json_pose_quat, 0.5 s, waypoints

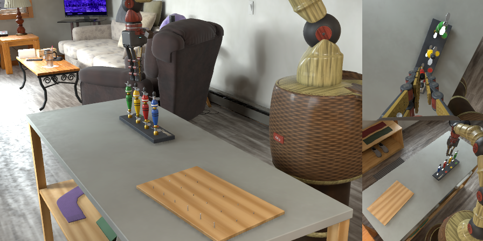R 610 -378 229, 0 1 -100, -88 -47 0, 10. Base. Camera 1149 1339 628, -37 -88 -31, -92 39 -3
{"arm": {"position": [0.610, -0.378, 0.229], "rotation": [0.005, -0.858, 0.513, 0.006], "gripper": 0.010}, "base": [0.000, 0.000, 0.000]}

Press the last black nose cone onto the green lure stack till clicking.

{"arm": {"position": [0.612, -0.490, 0.224], "rotation": [-0.002, -0.798, 0.603, 0.002], "gripper": 0.000}}
